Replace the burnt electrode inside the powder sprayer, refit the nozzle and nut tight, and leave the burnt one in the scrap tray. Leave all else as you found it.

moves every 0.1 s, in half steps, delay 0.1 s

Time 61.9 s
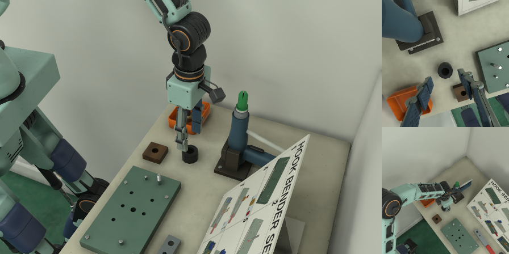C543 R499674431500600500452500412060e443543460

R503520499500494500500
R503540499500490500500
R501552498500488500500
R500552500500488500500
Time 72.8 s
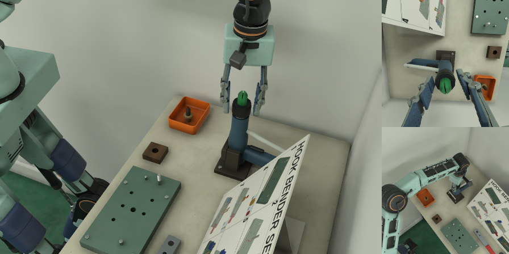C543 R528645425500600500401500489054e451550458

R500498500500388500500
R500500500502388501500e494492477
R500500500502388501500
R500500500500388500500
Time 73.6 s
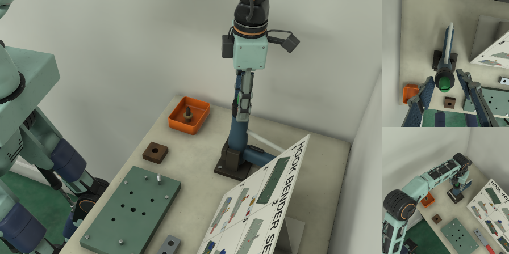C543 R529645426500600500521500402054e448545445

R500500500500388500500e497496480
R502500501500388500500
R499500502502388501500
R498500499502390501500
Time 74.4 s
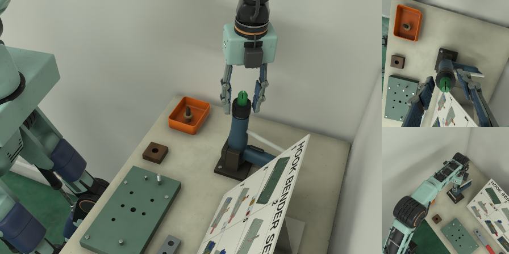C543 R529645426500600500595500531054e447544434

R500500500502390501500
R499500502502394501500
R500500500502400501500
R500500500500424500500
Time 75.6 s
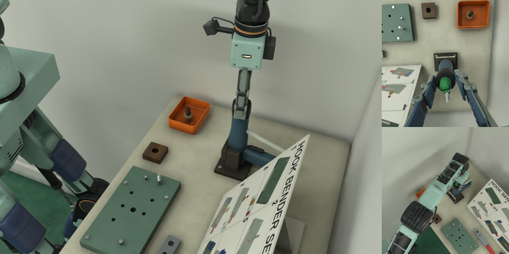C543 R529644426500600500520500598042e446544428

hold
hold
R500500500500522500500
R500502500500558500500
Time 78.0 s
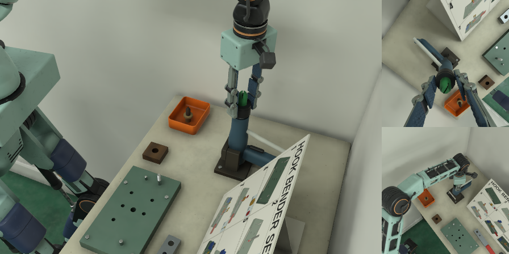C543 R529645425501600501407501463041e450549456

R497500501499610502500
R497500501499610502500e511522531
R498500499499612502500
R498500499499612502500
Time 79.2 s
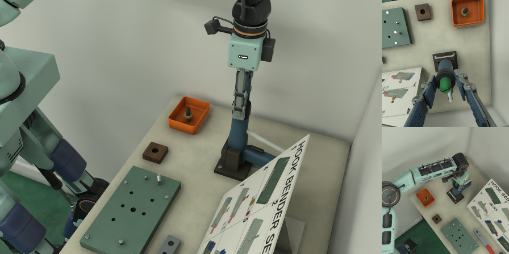C543 R528646425500600500541500591041e455561471

hold
hold
R499500497500500500512
hold
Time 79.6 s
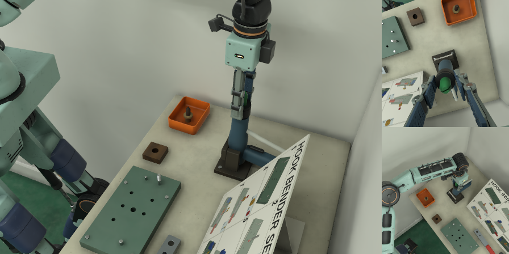C543 R528646425500600500545500589042e455561472

hold
hold
R501500503500492500500
R500500500500460500500e498496499
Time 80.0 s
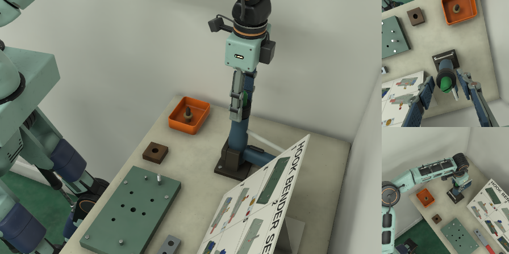C543 R528646425500600500543500590054e455561471

R500500500500426500500
R500500500500402500500
R500500500500392500500
R500500500500388500500
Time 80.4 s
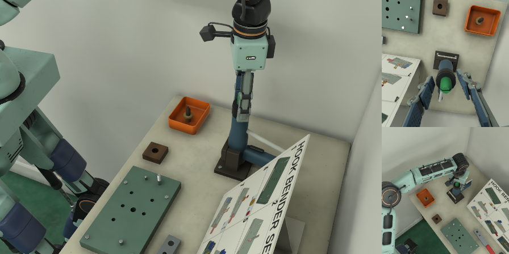C543 R528646425500600500478500597054e453557468

R500500500502390501500e493482478
R500500500502388501500
R500500500500388500500
R500500500500388500500
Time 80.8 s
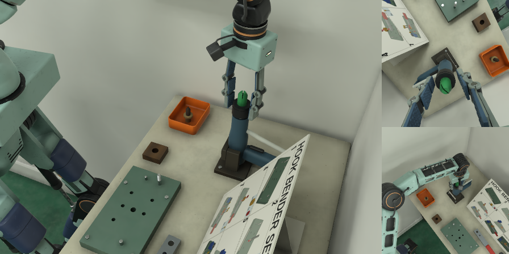C543 R528646425500600500413500550054e452553463

R500500500500388500500
R500500500500388500500
R500498500500390500500e496488478
R500498500499390502500
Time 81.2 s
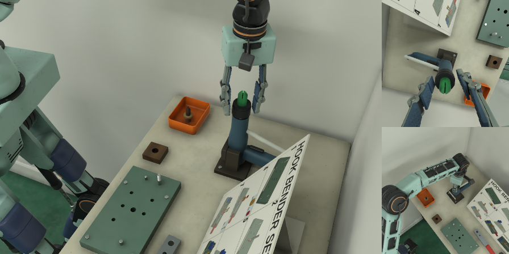C543 R528645425500600500405500469054e450549457

R500500500499386502500
R500500500502388501500
R500500500502390501500
R500500500502388501500
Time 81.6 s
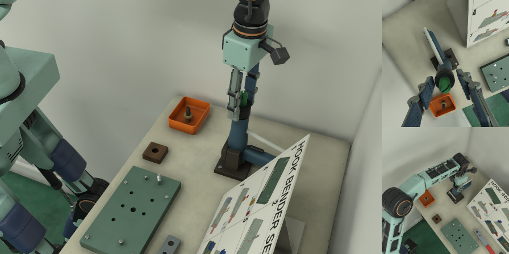C543 R529645425500600500460500408054e449547451

R500500500502390501500e498494478
R500500500500388500500
R500500500500390500500
R500500500500390500500
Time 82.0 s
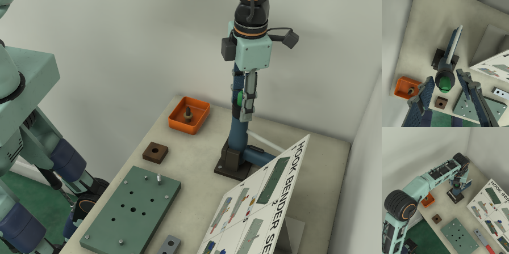C543 R529645426500600500541500409054e448545446

R500500500502390501500
R499500502501386503500
R500500500500390500500
R500500500502388501500
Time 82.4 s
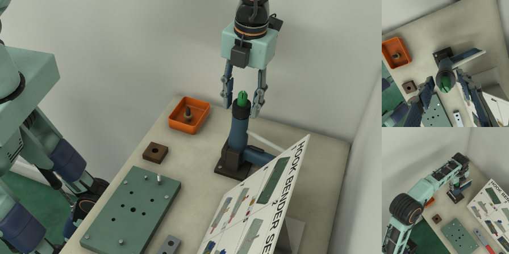C543 R529645426500600500595500469054e447544439

R500500500502390501500e498500478
R500502500502390501500
R500500500500388500500
R500500500500388500500
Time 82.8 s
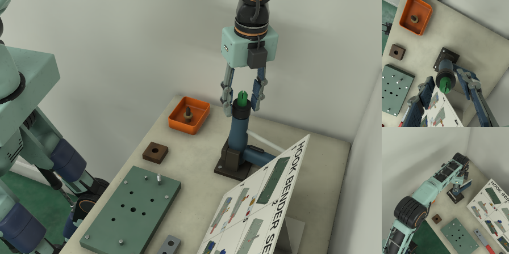C543 R529645426500600500587500549054e447544434

R500500500502388501500
R500500500502394501500
R500500500502408501500
R499500502502444501500
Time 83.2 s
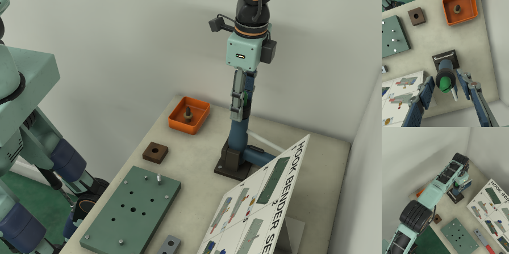C543 R529645426500600500528500596054e446544428

hold
hold
hold
R500500500500500500476
hold
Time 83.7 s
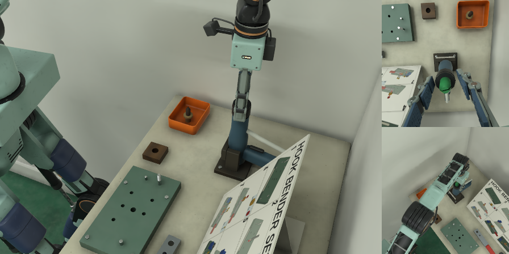C543 R529645426500600500520500598054e446545427

hold
hold
hold
hold
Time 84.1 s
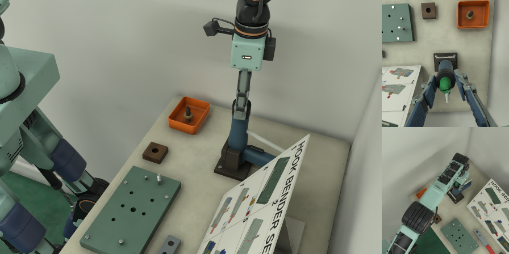C543 R529645426500600500520500598041e446545428

R500500500500522500500e500498513
R500500500498558499500
R500500500498588499500
R500500500498602499500
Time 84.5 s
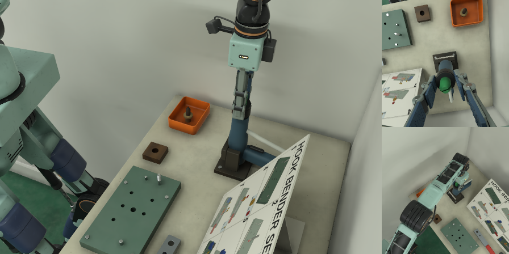C543 R529645426500600500546500589040e447544431

R501500498498606499500
R499500497498606499500
R499500497496606500500
R499500497496608500500
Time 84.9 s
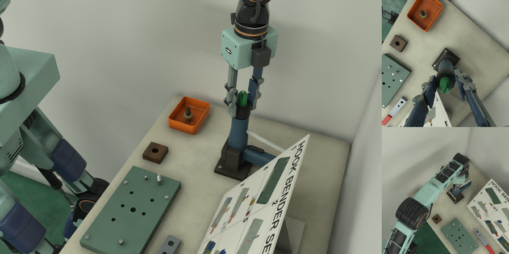C543 R529645426500600501596500530040e447544436

R499500497497608501500e503502533
R497500496497606501500
R497500496497608501500
R497500496497606501500
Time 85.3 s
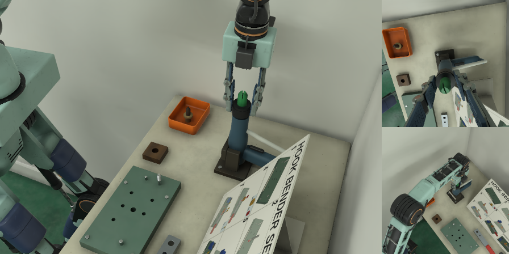C543 R529645426500600501587500451040e448545441

R496500498497606501500
R496500498497608501500
R496500498497608501500
R496500498497606501500e506510535
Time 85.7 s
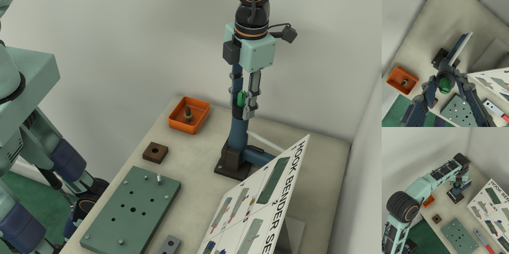C543 R529645426501600501526501403040e449545446

R496500498496606503500
R496500498496606503500
R496500500497606501500
R496500500497608501500
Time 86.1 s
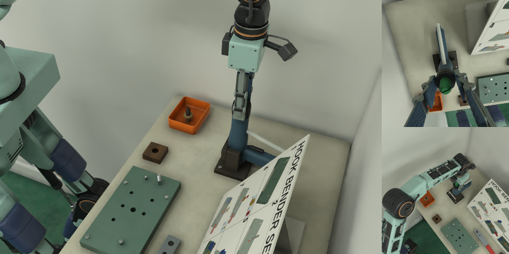C543 R529646426501600501449501414040e449547452

R496500500498606504500
R496500500499608502500
R497500501499606502500e510518532
R497500501499606502500
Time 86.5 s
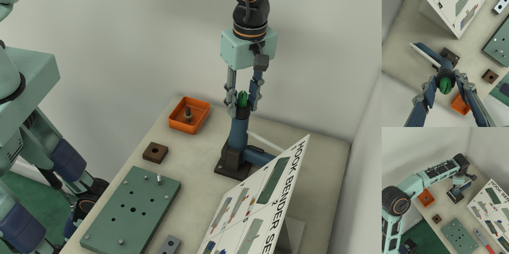C543 R529646425501600501403501477040e451550458

R497500501499606502500
R497500501499606502500
R498500499499608502500
R500500500499606502500
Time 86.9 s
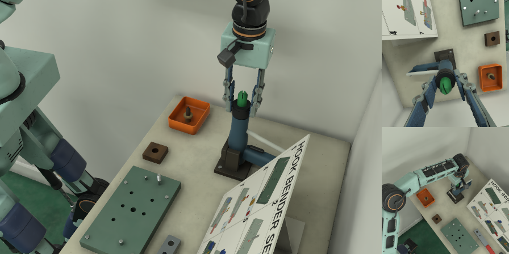C543 R528646425501600500415501553040e452553464

R500500500499602502500e511526526
R500500500500590500500
R500500500500578500500
R500500500500566500500
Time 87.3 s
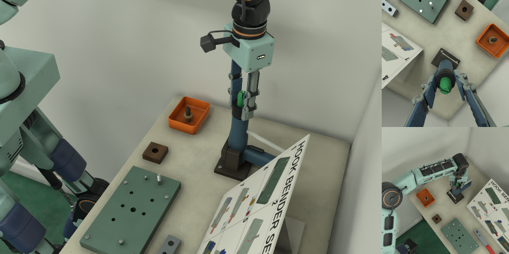C543 R528646425500600500470500595040e453557468

R501500498500556500500
R501500498500548500500
R499500497500534500500
R498500499500520500500
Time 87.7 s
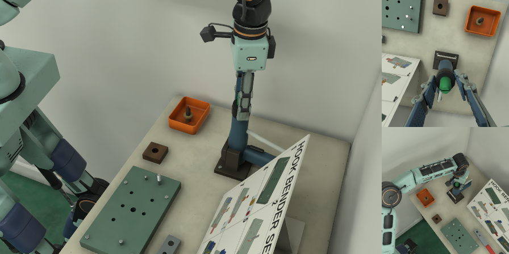C543 R528646425500600500504500600042e454559469

hold
hold
R501500498498504499538
hold
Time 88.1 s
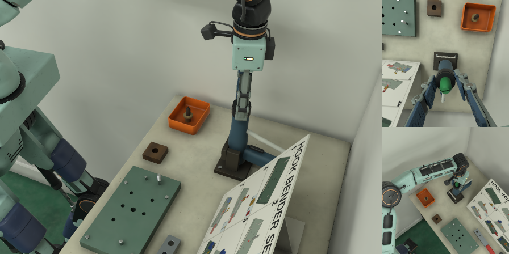C543 R528646425500600500509500600042e454559470

hold
hold
R499500502
hold
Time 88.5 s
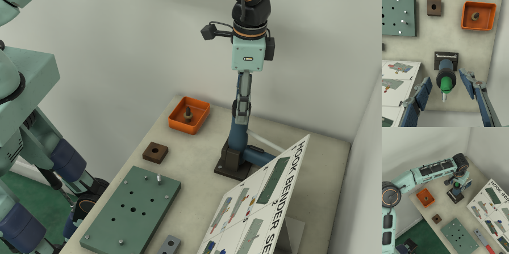C543 R528646425500600500510500599079e454559470

R500496500
R500474500
R499448502e493488496
R497420501e488480493
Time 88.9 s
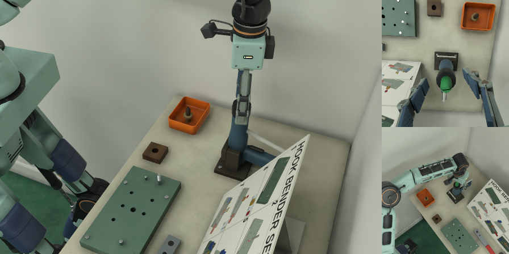C543 R528642425500600500510500599080e453557470

R492406502e482470491
R469408504e464456499
R444424507502500501500e450450509
R442448508
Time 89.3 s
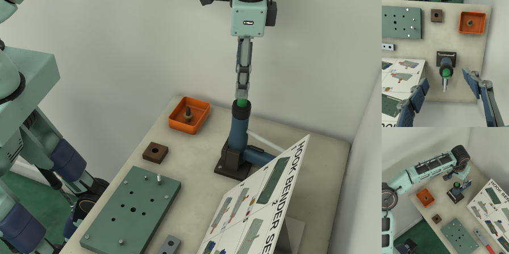C543 R524624426501600500510500599080e445549470

R454468505
R476488503
R493496501
hold
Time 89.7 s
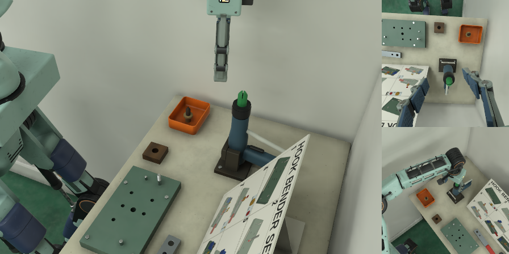C543 R516617427501600500510500599080e440544471

hold
hold
hold
hold
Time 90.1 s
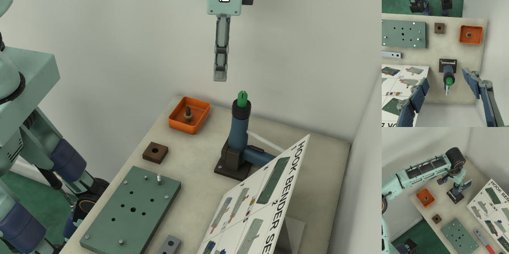C543 R516617427500600500510500599080e440544471

hold
hold
hold
hold
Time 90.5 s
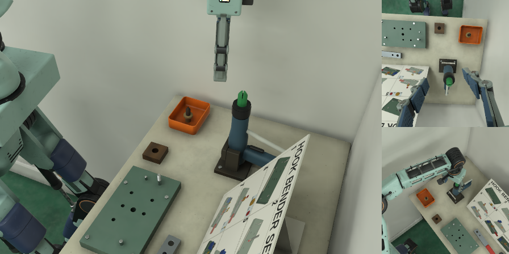C543 R516618427500600500510500599080e440544471

hold
hold
hold
hold
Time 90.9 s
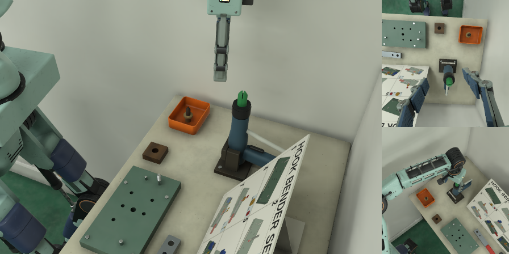C543 R516618427500600500510500599080e440544471

done
